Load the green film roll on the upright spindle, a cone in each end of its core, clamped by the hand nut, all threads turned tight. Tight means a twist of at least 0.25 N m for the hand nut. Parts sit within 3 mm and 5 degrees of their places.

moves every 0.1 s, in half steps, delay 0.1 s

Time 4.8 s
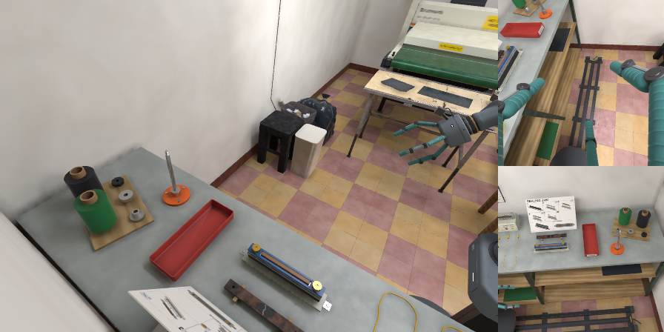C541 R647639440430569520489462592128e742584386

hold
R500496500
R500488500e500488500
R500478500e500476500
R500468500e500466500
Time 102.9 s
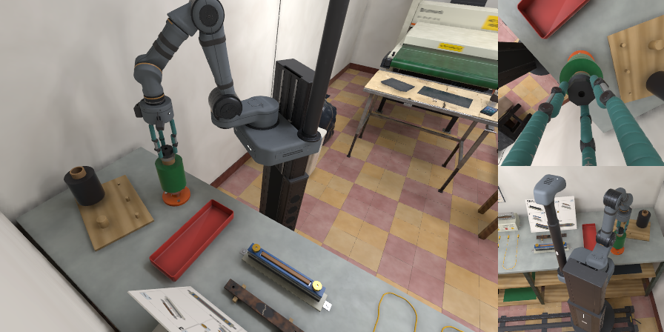C541 R426645441500600500444500417048e470535454

R499502502499606502500
R501502503499604502500
R501502503500604500500
R501502503500606500500
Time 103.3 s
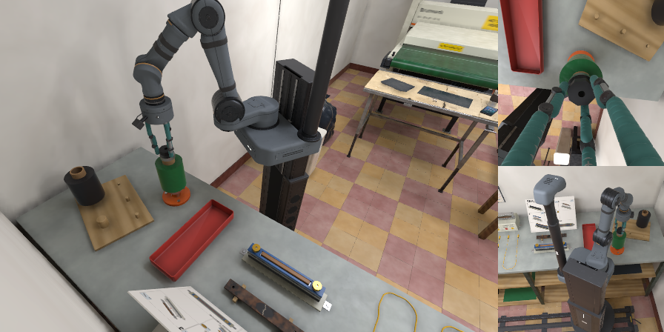C541 R426645441500600500401500483048e471535451

R501502503500606500500
R502502504500604500500
R502502504500604500500
R502502504500598500510
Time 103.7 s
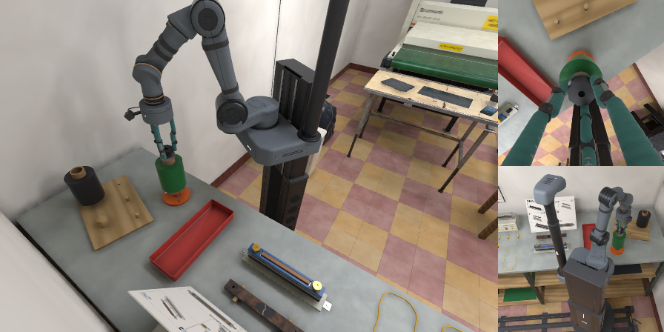C541 R426645441500600500420500559048e472535447

R502502504499560502500
R503500502499522502500
hold
R500500500501492498500
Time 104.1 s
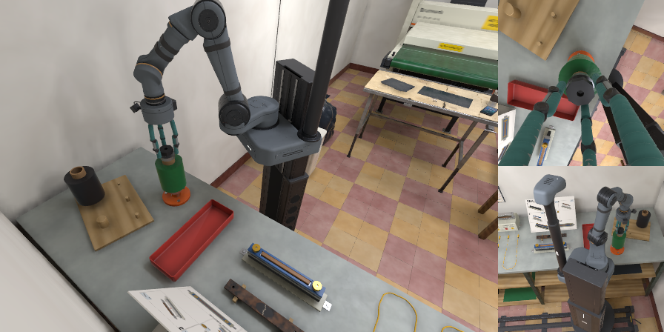C541 R426645441499600500456500590058e473535446

R498502499501454498500
R497500501500414500500
R499500502500398500500
R502500501500394500500
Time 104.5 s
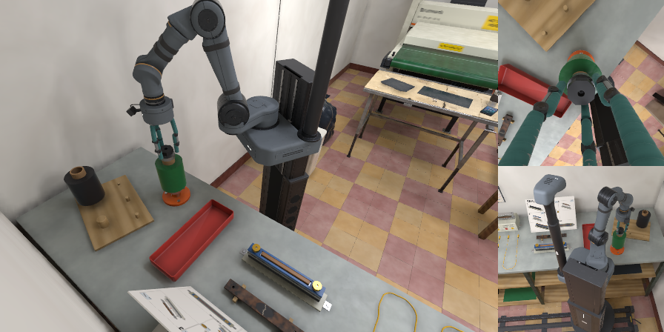C541 R426645441500600500429500570058e472535447

R500500500500394500500
R500500500500396500500
R500500500500396500500
R500500500500394500500
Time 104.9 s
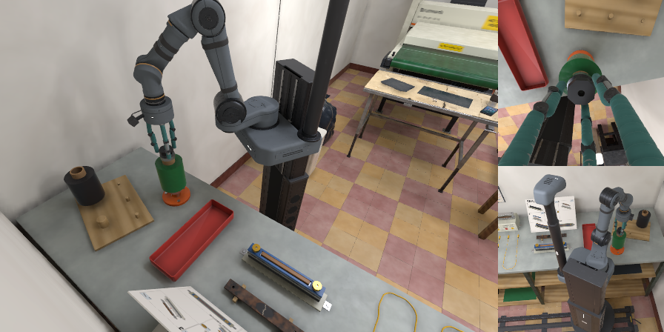C541 R426645441500600500400500497058e471535450

R500500500500394500500
R498500499500396500500
R498500499501396498500e490500524
R500500500501396498500
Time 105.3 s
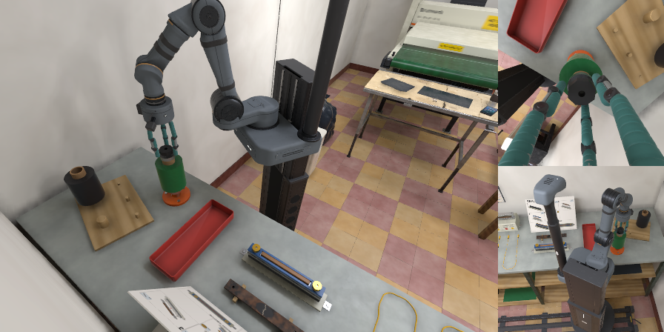C541 R426645441499600500426500433058e471535453

R502500501498396499500
R500500500498396499500
R500500500500396500500
R500500500500396500500
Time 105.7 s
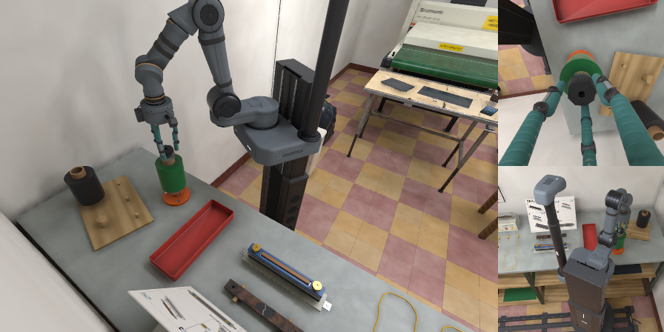C541 R426645441499600500507500400058e469535458

R500500500501394498500
R500500500501394498500
R500500500500396500500
R500500500498396499500
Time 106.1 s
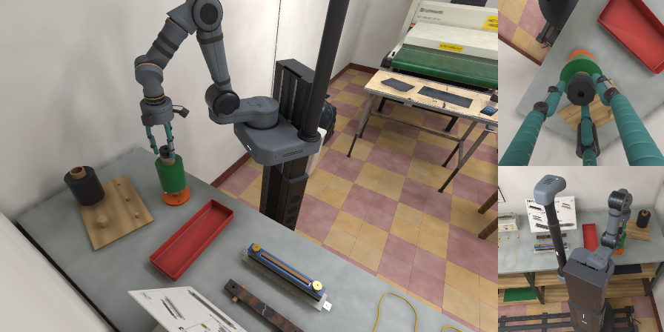C541 R426645441499600501577501436058e467535461

R500500500501396498500
R500500500500396500500
R498500499500396500500
R500500500500396500500
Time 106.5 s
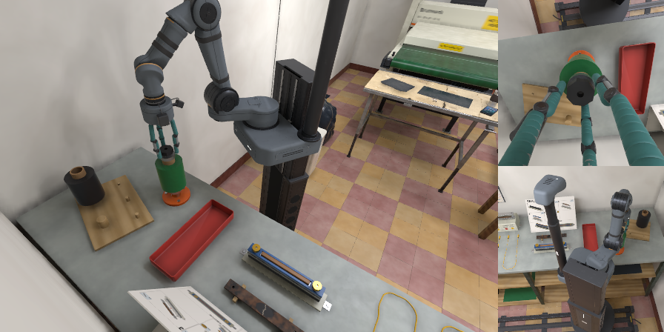C541 R426645441500600501600500501058e466535465

R500500500501394498500
R500500500500402500500
R500500500500440500500
hold
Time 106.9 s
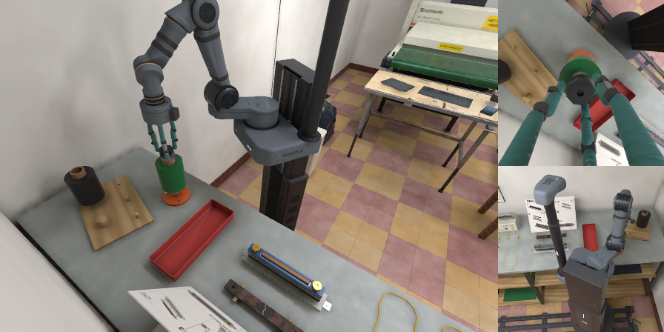C541 R426645441500600500569500572058e464535468

R500500500500498500500
R500502500500500500460
R500500500500500500460
R500500500500502500460
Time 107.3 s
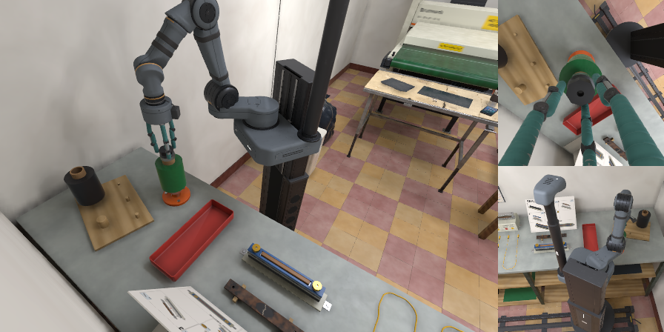C541 R426645441500600500555500584058e464535468

R500500500500502500460
R501500498500500500490
R501500498500500500490
R501500498500500500490
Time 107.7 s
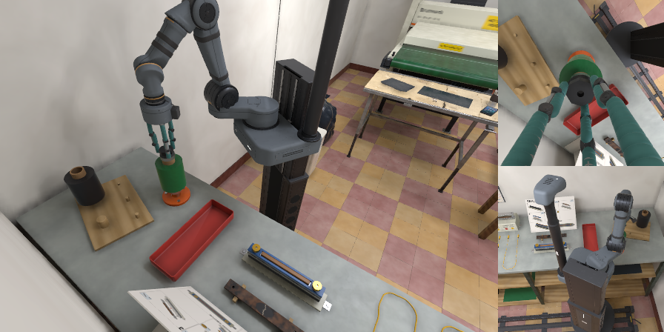C541 R426645442500600500556500583048e464535468

hold
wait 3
R501500498498544499500
R501500498498588499500
R500500500498602499500
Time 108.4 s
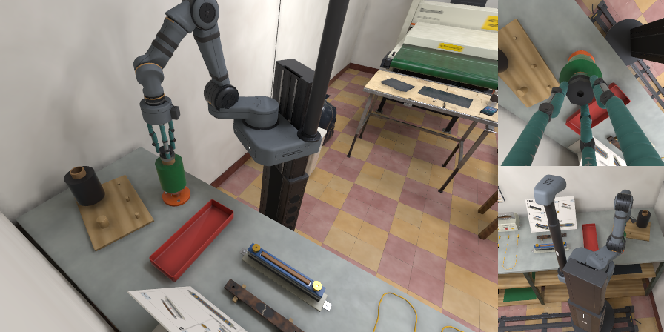C541 R426645441500600500566500575048e464535467

R500500500498602499500
R500500500498602499500
R500500500497602501500
R502500501497602501500
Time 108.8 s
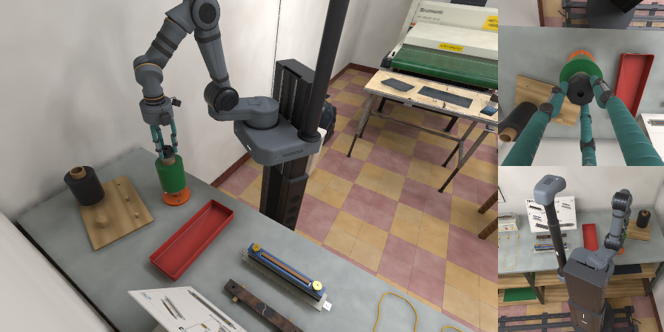C541 R426645441500600501600500507048e465535465

R502500501497604501500
R502500501498604499500
R502500501498602499500
R502500501499602502500
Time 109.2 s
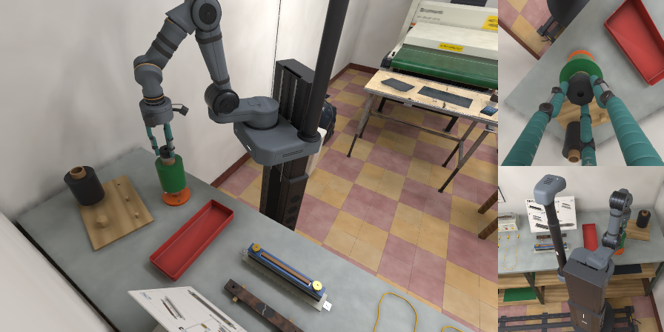C541 R426645441500600500581500442048e467535462

R502500501499602502500
R502500501499602502500
R503500502499604502500
R503500502499604502500
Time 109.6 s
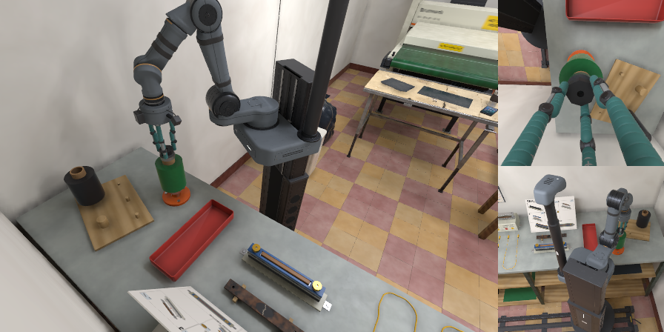C541 R426646441500600501507501400048e468535458

R503500502499602502500
R503500502499602502500
R503500502499600502500
R504500500499588502500
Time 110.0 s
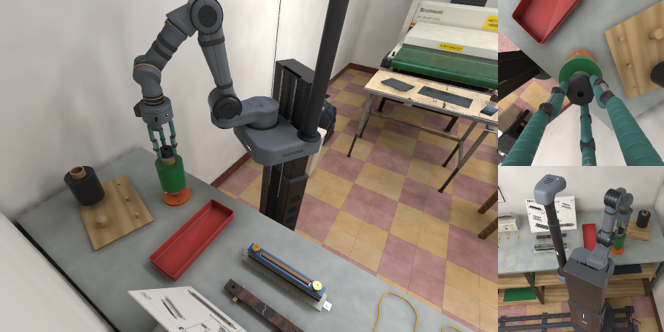C541 R425646441500600501442501419048e469535454

R504500500499570502500
R504500500499552502500
R504500500499540502500
R504500500499536502500
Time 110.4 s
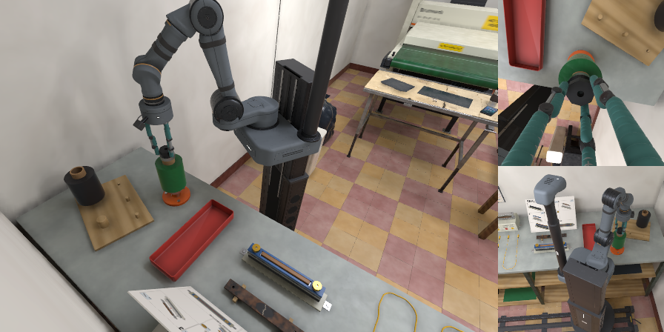C541 R425646441501600500404501471048e470535452

R504500500499534502500
R503500499499532502500
R503500499499532502500
R503500499499534502500
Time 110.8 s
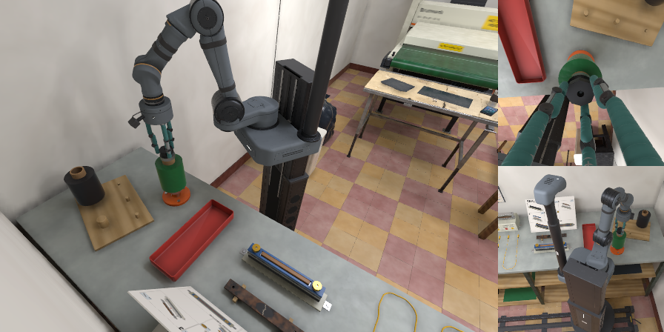C541 R426646441501600500400501497048e470535451

R503500499499534502500
R503500499499534502500
R503500499499534502500
R503500499499534502500
